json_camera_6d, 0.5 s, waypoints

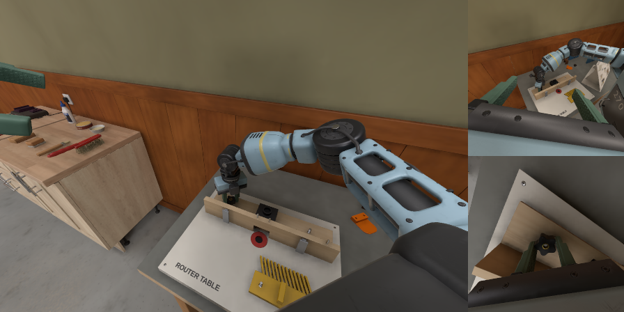R -12 176 688, 0 82 57, 93 -20 29, 37. L -262 -72 217, 74 2 67, 49 65 -57, 110. Base. Camera 593, 0 -82 -57
{"right": {"position": [-0.012, 0.176, 0.688], "rotation": [-0.356, -0.538, 0.764, 0.934, -0.201, 0.294], "gripper": 0.037}, "left": {"position": [-0.262, -0.072, 0.217], "rotation": [0.452, -0.756, -0.474, 0.494, 0.655, -0.572], "gripper": 0.110}, "base": [0.000, 0.000, 0.000]}

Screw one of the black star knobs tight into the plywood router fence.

{"right": {"position": [-0.011, 0.175, 0.689], "rotation": [-0.340, -0.541, 0.769, 0.940, -0.192, 0.281], "gripper": 0.054}, "left": {"position": [-0.261, -0.072, 0.217], "rotation": [0.452, -0.756, -0.474, 0.494, 0.655, -0.572], "gripper": 0.110}, "base": [0.000, 0.000, 0.000]}
